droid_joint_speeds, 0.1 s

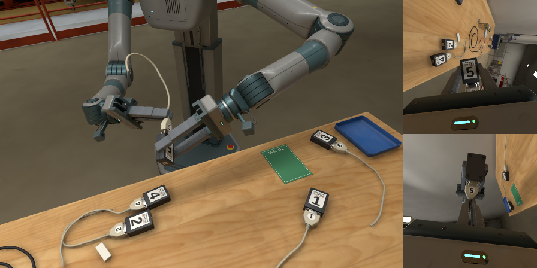R joints 35 -12 -27 67 -80 62 39, 614 284 239, -6 98 17, -48 12 -87, 8. L joints 44 67 -54 100 -70 27 62, 698 330 200, 64 -65 -42, 46 -12 88, 49. Torso joints 756. Camera 1059 636 645, -66 -37 -65, -43 90 -7

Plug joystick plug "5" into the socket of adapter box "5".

[0.03, -0.01, 0.01, -0.07, 0.02, 0.01, -0.04, 1.00, 0.00, 0.01, -0.01, 0.02, -0.01, -0.01, 0.01, 0.69, 0.000]
